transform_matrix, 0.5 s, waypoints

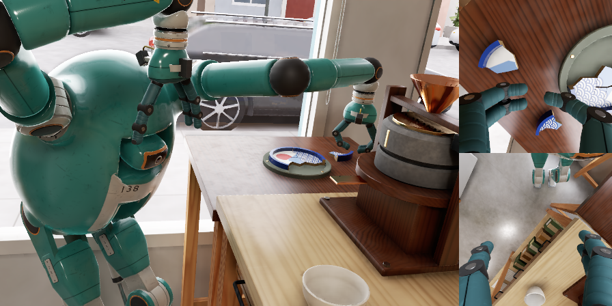R 345 -139 247, 0 0 -100, 0 100 0, 126, tips 0 -75 146, 12 74 147, -12 74 147. L 489 496 79, 0 1 -100, -97 -26 -1, 21, tips 0 20 129, 12 -19 130, -12 -18 130. Base. Camera 889 -730 513, -52 77 -36, 81 59 9
right matrix: -1.000 0.000 0.001 0.345 0.000 1.000 0.001 -0.139 -0.001 0.001 -1.000 0.247; gripper: 0.126; thumb: 0.000 -0.075 0.146; index: 0.012 0.074 0.147; middle: -0.012 0.074 0.147
left matrix: 0.255 -0.967 0.005 0.489 -0.967 -0.255 0.013 0.496 -0.011 -0.008 -1.000 0.079; gripper: 0.021; thumb: 0.000 0.020 0.129; index: 0.012 -0.019 0.130; middle: -0.012 -0.018 0.130
base: 0.000 0.000 0.000

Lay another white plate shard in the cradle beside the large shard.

right matrix: -1.000 0.000 0.000 0.345 0.000 1.000 0.000 -0.140 0.000 0.000 -1.000 0.246
left matrix: -0.404 -0.915 -0.001 0.595 -0.915 0.404 -0.009 0.481 0.008 -0.002 -1.000 0.077; gripper: 0.022; middle: -0.012 -0.019 0.130
